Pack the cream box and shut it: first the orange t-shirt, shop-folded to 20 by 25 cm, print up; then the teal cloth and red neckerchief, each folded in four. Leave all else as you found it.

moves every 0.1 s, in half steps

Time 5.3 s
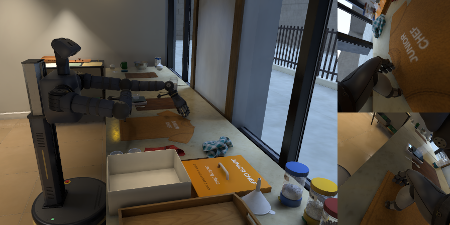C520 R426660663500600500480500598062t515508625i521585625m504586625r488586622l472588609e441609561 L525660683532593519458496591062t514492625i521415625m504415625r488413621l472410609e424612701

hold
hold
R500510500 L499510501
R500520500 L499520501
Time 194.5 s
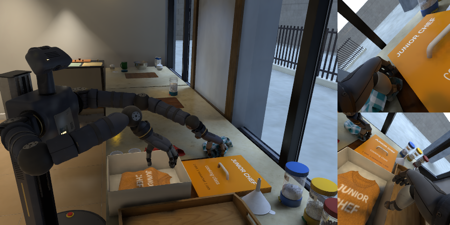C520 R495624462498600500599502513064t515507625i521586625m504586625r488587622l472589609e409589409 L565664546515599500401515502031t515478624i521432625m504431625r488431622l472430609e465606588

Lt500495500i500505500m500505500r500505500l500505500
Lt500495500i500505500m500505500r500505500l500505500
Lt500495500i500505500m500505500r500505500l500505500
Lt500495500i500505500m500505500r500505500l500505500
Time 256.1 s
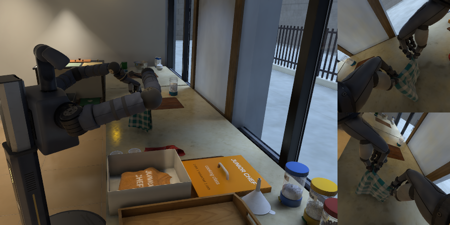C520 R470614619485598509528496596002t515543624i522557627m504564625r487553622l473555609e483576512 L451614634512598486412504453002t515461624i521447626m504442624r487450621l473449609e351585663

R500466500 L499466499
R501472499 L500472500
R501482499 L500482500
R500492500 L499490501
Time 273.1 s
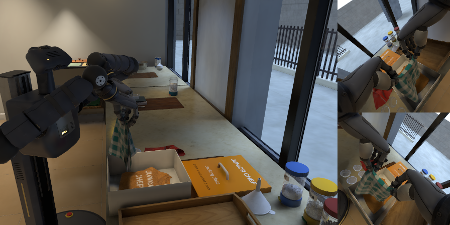C520 R461584466492598516580496560002t514544624i522556627m504564625r487553622l473555609e391575401 L456584490501598483401504516002t515461624i521447626m504442624r487450621l473449609e451555579

R493500498 L493500498
R485500495 L485500495
R476500492 L475500494e487482495
R469500491 L469500491e479470495
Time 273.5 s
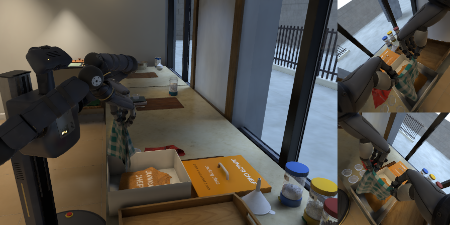C520 R458584465492598516580496560002t513544624i522556627m504564625r487553622l473555609e388576400 L452584489501598483401504516002t515461624i521447626m504442624r487450621l473449609e450554578

R464500488 L463500491e480474491
R461502488 L461502491500502500500e486484486
R459504486500502500500 L461504488
R461504488 L461506488
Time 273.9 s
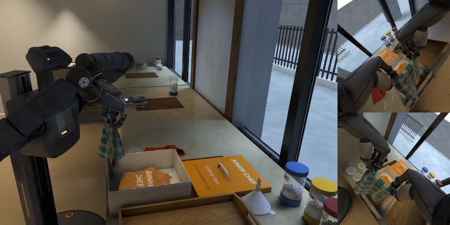C520 R451585463493598516581496559002t514544624i522556627m504564625r487553622l473555609e382578397 L445585487501598482401504517002t515461624i521447626m504442624r487450621l473449609e447549575

R459504489 L461506491
R459506489 L461504491
R461506491 L461506491
R461506491 L461506491500502500500
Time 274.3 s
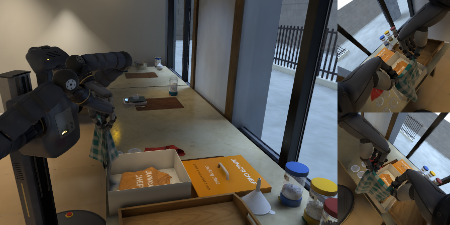C520 R442586460493598516581496559002t513544624i522556627m504564625r487553622l473555609e375581394 L436586485501598482401504517002t515461624i521447626m504442624r487450621l473449609e445548571

R456508489 L458508491e478478485
R454510489 L455510490e466466488
R454512489 L451512492e471472484
R458516491 L454516492e479486478
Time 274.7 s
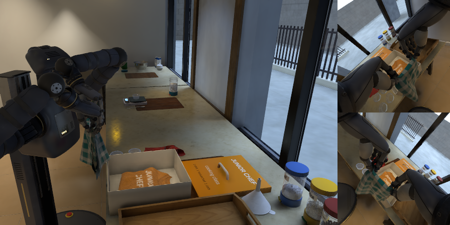C520 R432588458493598516581496559002t513544624i522556627m504564625r487553622l473555609e366585392 L427588482501598482402504517002t515461624i521447626m504442624r487450621l473449609e439542567

R469520494 L469518494e485490484
R482522495 L483522497e485488493
R493528498 L492530500e486488500
R500538500 L499538501e497498497
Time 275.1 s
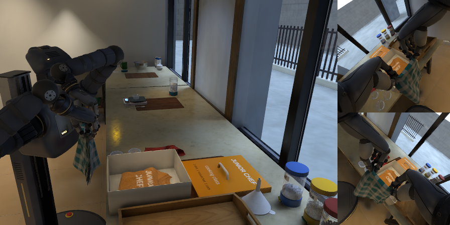C520 R428594457493598516581496559002t513544624i522556627m504564625r487553622l473555609e360589391 L422594481501598482402504517002t515461624i521447626m504442624r487450621l473449609e436540565

R506542500 L506542503e516516493
R508544500 L508542503e523524492
R511538503 L511538503e518520496
R514530503 L514530503e513512502
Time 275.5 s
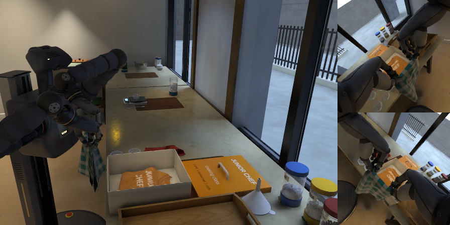C520 R430603457492598516581496559002t513544624i522556627m504564625r487553622l473555609e358592391 L424603482501598482402504518002t515461624i521447626m504442624r487450621l473449609e439544563

R521524505 L520524506
R528522506 L528522509
R535520508 L537522509
R539520509 L541520511
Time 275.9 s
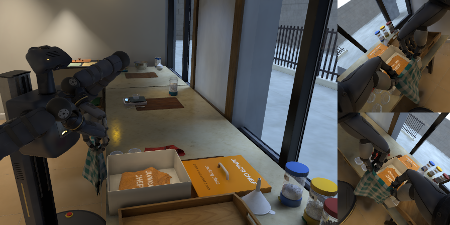C520 R436608459492598516581496559002t513544624i522556627m504564625r487553622l473555609e361591391 L430608483501598482402504518002t515461624i521447626m504442624r487450621l473449609e442546566

R542518509 L541516511
R542518509 L544516511
R542518509 L544518511
R542518509e532490505 L541520511
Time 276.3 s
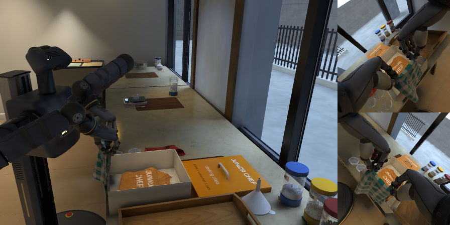C520 R444611461492598516581497559002t513544624i522556627m504564625r487553622l473555609e369590392 L438611485501598482402504518002t515461624i521447626m504442624r487450621l473449609e447550570

R538520508 L538520511
R535522508 L535520508
R532524508 L534522509
R534524506 L532524508
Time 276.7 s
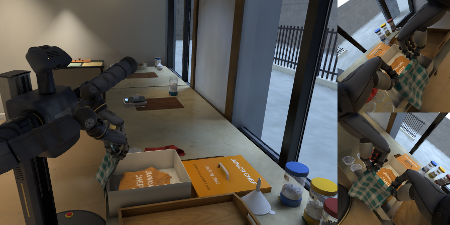C520 R453616463492598516581496559002t513544624i522556627m504564625r487553622l473555609e375590393 L447616487501598482402504518002t515461624i521447626m504442624r487450621l473449609e450554574

R534524506 L534524509
R532524508 L534524509
R531524506 L532524508e508514514
R531526506 L532526508e507512513
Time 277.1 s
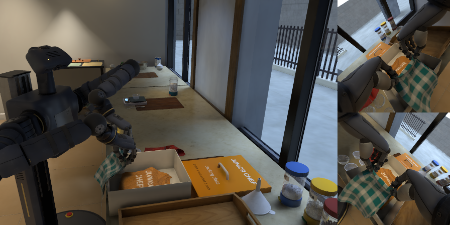C520 R460622464492598516581497559002t514544624i522556627m504564625r487553622l473555609e381590394 L454622489501598482402504518001t515461624i521447626m504442624r487450621l473449609e453558577

R531524506 L532526508
R532526508 L532526508
R532526508 L532526508
R531526506e527498511 L532526508
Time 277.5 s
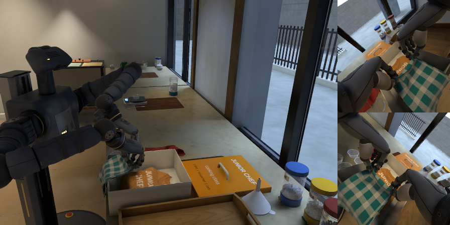C520 R467628466492598516581497559002t514544624i522556627m504564625r487553622l473555609e387592396 L461628490501598482402504518001t515461624i521447626m504442624r487450621l473449609e455562579

R531526506499500501500 L531526509499500501500
R531526506 L530526508
R530528508 L531526509500500503500
R531528506500502503500 L532528508
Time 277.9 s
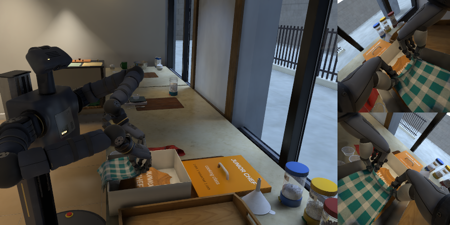C520 R473633468491598516581498559002t514544624i522556627m504564625r487553622l473555609e393592398 L467633492499598482402502518001t515461624i521447626m504442624r487450621l473449609e457567582

R531528506 L532528508500498503500
R531528506 L530528508
R530528505499500501500 L530528508499500501500
R530528508 L530526508e507516513
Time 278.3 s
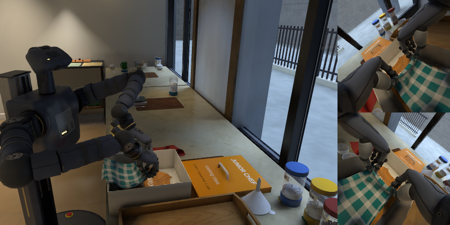C520 R479639469489598516581499559002t514544624i522556627m504564625r487553622l473555609e399594401 L473639493498598482401501517001t515461624i521447626m504442624r487450621l473449609e459571584

R530526508499500501500 L531528509500500503500e505514511
R531528506500500503500 L532526508498500504500e505516511
R531528506498500504500 L532528508498500504500
R531526506498500504500 L532528508498500504500
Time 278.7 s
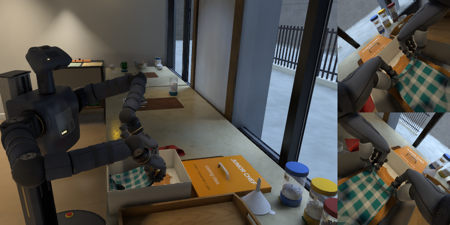C520 R485645470487598515581502559002t514544624i522556627m504564625r487553622l473555609e406596405 L480645495495598481402498517001t515461624i521447626m504442624r487450621l473449609e461575586

R531526506498500504500 L530526508498500504500
R531526506498500504500 L531526509498500504500
R531528506497500503500 L532526508500500506500
R531528506497500503500 L532526508
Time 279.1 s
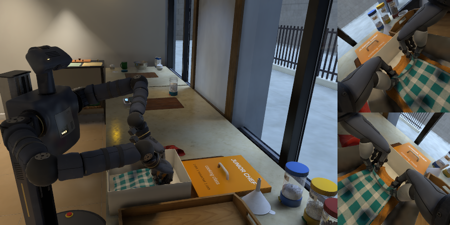C520 R493652472483598513581506559002t514544624i522556627m504564625r487553622l473555609e412599410 L487651496491598481402494518001t515461624i521447626m504442624r487450621l473449609e462580588

R530524508498500504500 L530524508500500503500
R525520506498500504500 L527522508500500503500
R521516505 L520516506500500503500
R514510503499500501500e515496513 L514512503500498503500
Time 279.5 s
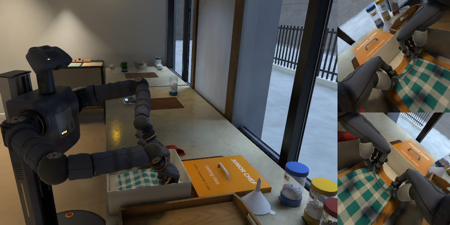C520 R498656473481597513580508559002t514544624i522556627m504564625r487553622l473555609e418601415 L492656498489597481402492518001t515461624i521447626m504442624r487450621l473449609e463584589

R507506502 L507506502e500500497
hold
hold
R499500499
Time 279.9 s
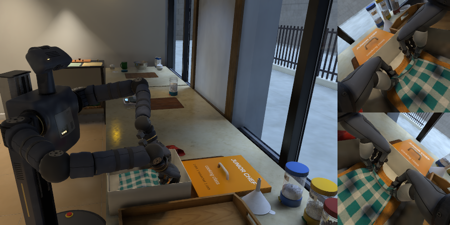C520 R498656473480597512580509559002t514544624i522556627m504564625r487553622l473555609e419600416 L493656498488597480402492517001t515461624i521447626m504442624r487450621l473449609e463584588

Lt501486495
Rt502507497i499491497r500502500l500502500 Lt501490497i500509497m500499500r500498500l499497500
Rt502497499i499499498m500497500r500505500l500505500 Lt500499499i500499499m500498501r500492500l499493500
Rt501490501i499504499r500508500l500507500 Lt500505500i500492499m500498501l499490500
Rt501490501i499505499m500497501l500506500 Lt499507500i500489500r500491500l500492500
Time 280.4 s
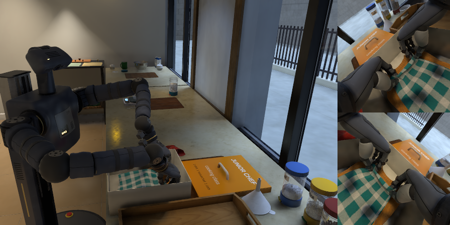C520 R498656473480597512580509559004t514540623i521557626m504562625r487557622l473559609e419600416 L493656498488597480402492517004t515461624i521445626m504440625r487445621l472443609e463584588

Rt501491501i500505499 Lt499507501i500492499l500494500
Rt501496500i500502500 Lt500503500i500498499l501497500
Rt500499500 Li500502499
Rt500497500i500504501m500504500r500504500l500504500 Lt500504500i500498500m500496500r500495500l501495500
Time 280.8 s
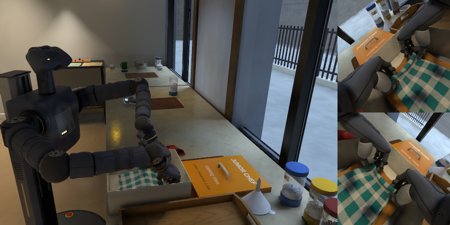C520 R498656473480597512580509559014t515532624i521561625m504560626r487561622l473563609e419600416 L493656498488597480402492517013t515467624i521439625m504440625r487439621l473437609e463584589

Rt500496500i500505500m500506500r500505500l500505500 L500498500t500505500i500496500m500494500r500494500l500494500
R501498501t500497500i500503500m500504500r500504500l500504500 L503498500r500495500l500495500
R501496501t500494500i500506500m500507500r500506500l500507500 L503496500t500506500i500493500m500493500r500494500l500494500
R503492500t500497500i500503500m500503500r500503500l500503500 L501494501t500504500i500496500m500496500r500496500l500496500
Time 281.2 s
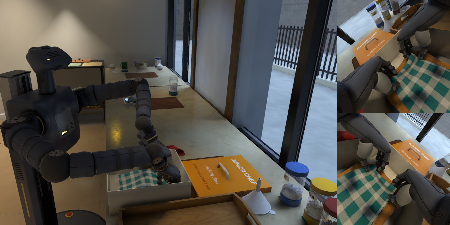C520 R499656473480597512580509559025t515527624i521567626m504567626r487568622l473570609e419600416 L493656498488597480402492517026t515473624i521433625m504432625r487432621l473430609e463584589

R501488501t500493500i500507500m500507500r500507500l500507500 L500488500t500507500i500494500m500494500r500494500l500494500
R500486500 L500486500
R500482500 L500482500l500497500
R500478500 L500476500
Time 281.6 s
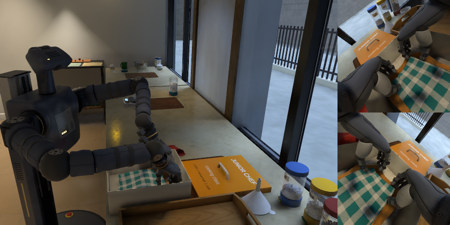C520 R499652473480597512580509559036t515522624i521572626m504573626r487573622l472575609e419599416 L493652498488597480402492517036t515479624i521428625m504428625r487427621l473425609e462583589

R500470500 L500470500
R500466500 L499466501
R500460500 L499460501
R500456500 L500456500e493474504
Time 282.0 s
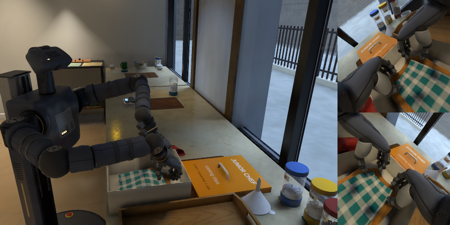C520 R499645473481597512580509559036t515521624i521573626m504573626r487573622l472575609e419596416 L493645498488597480402492517036t515479624i521428625m504428625r487427621l472425609e462579590

R500452500 L500454500e491470503
R499454501 L500454500
R499460501 L500460500
R500470500 L500470500
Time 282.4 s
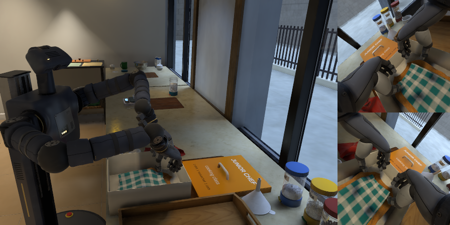C520 R499636474481597512580509559036t515521624i521573626m504573626r487573622l472575609e419592417 L493636498488597480402492517036t515479624i521428625m504428625r487427621l472425609e460574591

R500484500 L500484500
hold
hold
hold
R500494500 L497490511i500499500m500499500r500499500l500499500
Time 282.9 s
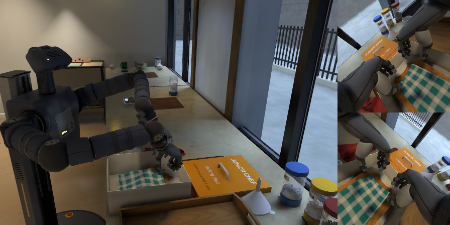C520 R499634474480597512580509559036t515521624i521573626m504573626r487573622l472575609e419591417 L493634498488597480402492517036t515479624i521428625m504428625r487427621l472425609e460573591

R500486500t500499500 L492480521t500502500i500497500m500498500r500498500l500498500
R500478500 L489472535
R499476501i500501500 L485470545500502500500t500503500i500497500m500497500r500497500l500497500
R499478501503502500500 L482478556501508499500m500498500r500498500e483486558
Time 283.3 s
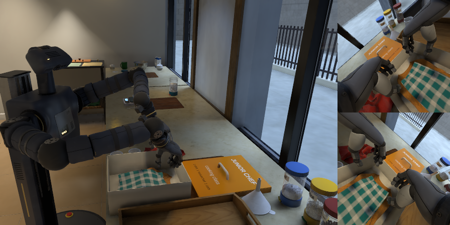C520 R499631473480597512580509559037t515521624i521573626m504573626r487573622l472575609e419590417 L491630503488597480402492517040t514481624i521425625m504426625r487425621l472424609e458571598

R500478503507506502500 L477490563504514496500m500498500r500498500l500498500e480490566
R501480504511508503500 L476500567506518494500e479500570
R503482509511508503500t500499500m500501500r500501500l500501500 L476502570506520494500t501502500i500499500m500499500r500498500l500499500e476506576
R503486511511508503500 L474504572506522494500m500499500r500499500l500499500e471510577
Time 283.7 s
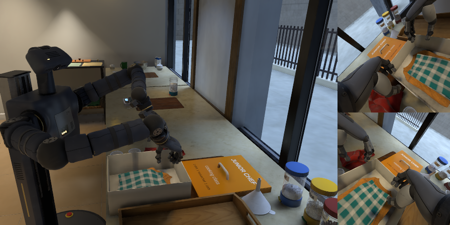C520 R499626475480596520583506555038t515521624i521574626m504573626r487574622l472575609e418589417 L486628519490598485404495529044t515482624i521424625m504424625r487423621l472421609e453571613

R504486513511508503500 L473506573507522493500i500498500m500498500r500498500l500498500e468512577
R503488511513508505500l500501500 L474508574507522493500t500501500m500499500e464516576
R503488511511506503500i500501500 L477508572507522493500t500501500m500499500e461518573
R501490507511506503500 L480510569506520494500e459520567
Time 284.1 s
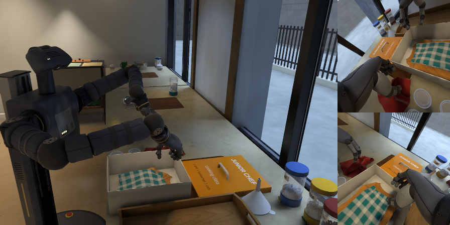C520 R499624477478594528586504551039t515520624i521574626m504574626r487574622l472576609e419590417 L481630533493599490409498542047t515484624i521422625m504422625r487421621l472420609e446574629

R501488507510506502500 L483514566504516496500t500501500i500499500m500499500r500499500l500499500
R501490504510506502500 L484520565504514496500t500501500
R500490506507506502500t500499500m500501500r500501500 L484526565504512496500t500501500i500499500m500499500l500499500
R501490504507504502500 L486532563504512496500t500501500
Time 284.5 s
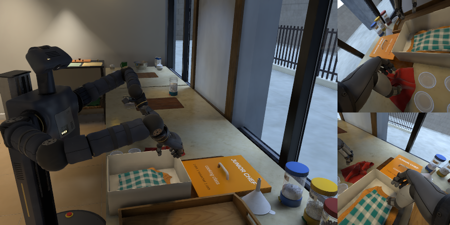C520 R500621479478591536588502548039t515520624i521574626m504574626r487574622l472577609e418590416 L478633547496600494415500553048t515485624i521422625m504421625r487421621l472419609e436580643

R501490504507504502500 L486540560503512497500t500501500i500499500m500499500r500499500l500499500
R500492503507504502500 L486546560503512497500t500501500
R500492503506504503500l500501500 L489548561504512496500t500501500i500499500m500499500
R499492501506504503500 L489548555504512496500
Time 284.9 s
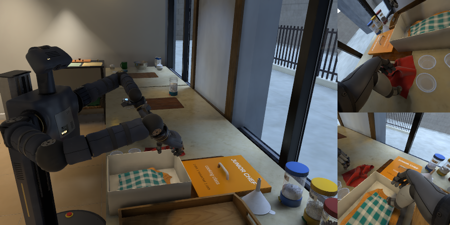C520 R500619480479589541589501545040t515519624i521574626m504575626r487575622l472577609e418591416 L475642560499600497420501560050t515486624i521421625m504420625r487420621l472418609e425589653

R500492500506504500500 L490544548503510497500
R500496500506502500500 L493536537501508499500
R500496500504502502500 L497526525501506499500
L498514513
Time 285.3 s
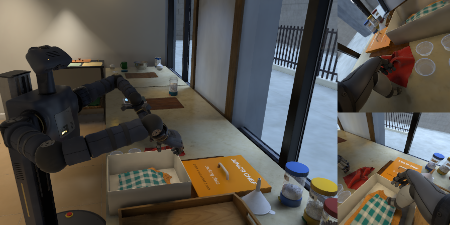C520 R500618480478587545590500543040t515519624i521574626m504575626r487575622l472577609e417591415 L473651570501600498425502566051t515486624i521420625m504420625r487420621l472418609e417595658

hold
L500500500
L500500500
hold
L503506497
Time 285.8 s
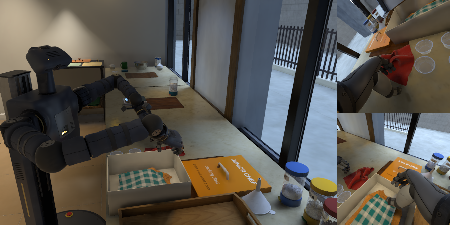C520 R500618480478587545590500543040t515519624i521574626m504575626r487575622l472577609e417591415 L473652571501600499425501566051t515486624i521420625m504420625r487420621l472418609e417595658

L506510492t500499500r500501500l500501500
L510518488t500494500i500502500m500501500
L512522486t500498500m500503500r500502500l500502500
L509528489500498497500t500496500m500501500
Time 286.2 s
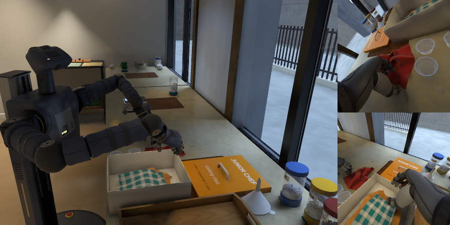C520 R500618480478587545590500543040t515519624i521574626m504575626r487575622l472577609e417591415 L475656568501600499425501566046t515483624i521422625m504422625r487421621l472419609e420595656

L504532493t500501500i500502500m500502500r500502500l500502500e514498492
L502532496t500496500
L501528499t500501500
L500524500
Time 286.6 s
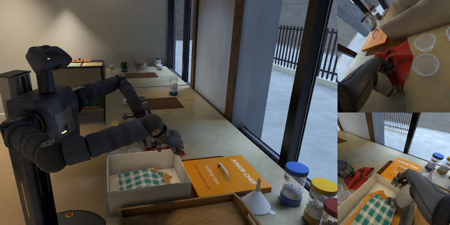C520 R500618480478587545590500543040t515519624i521574626m504575626r487575622l472577609e417591415 L476663568502600499425502566043t515482624i521423625m504423625r487423621l472421609e423595655

L500516500
hold
L500502500
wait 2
L500500500
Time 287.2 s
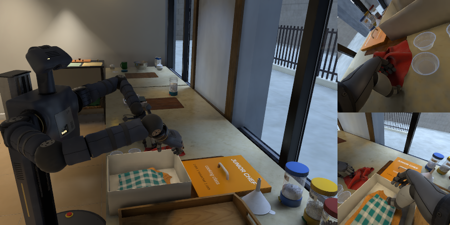C520 R500618480478587545590500543040t515519624i521574626m504575626r487575622l472577609e417591415 L476664568502600499425502566045t515483624i521423625m504423625r487423621l472421609e424595655

L500504500
L500506500
L500506500
L500506500
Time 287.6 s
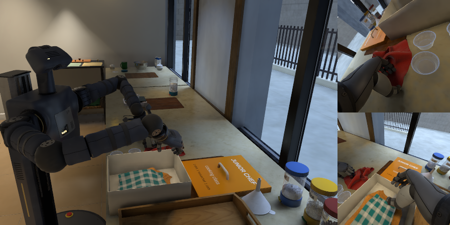C520 R500618480478587545590500543040t515519624i521574626m504575626r487575622l472577609e417591415 L476665568502600499425502566045t515483624i521423625m504423625r487423621l472421609e424596655

L500508500
L499508499
L499508501
L499508501
hold
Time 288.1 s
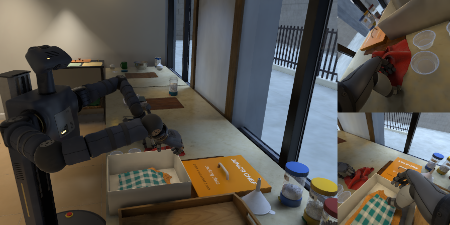C520 R500618480479587545590500543040t515519624i521574626m504575626r487575622l472577609e417591415 L476666568502600499425502566045t514483624i521423625m504423625r487423621l472421609e424596654

Lt501496500i500504500m500505500r500505500l500504500
hold
Li500504500m500505500r500505500l500504500
Lt501496500i500504500m500505500r500505500l500504500
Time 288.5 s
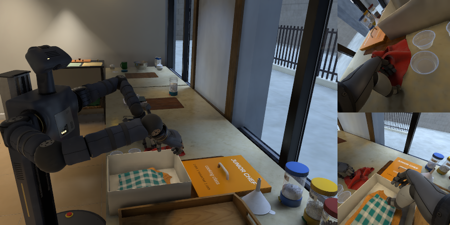C520 R500618480479587545590500543040t515519624i521574626m504575626r487575622l472577609e417591415 L476666568502600499425502566039t514482624i521428625m504428625r487428621l472425609e424596654

L501506501t501496500m500505500r500505500l500504500
Lt501500500i500504500m500505500r500505500l500504500
Li500504500m500505500r500505500l500505500
L500506500m500505500r500505500l500505500
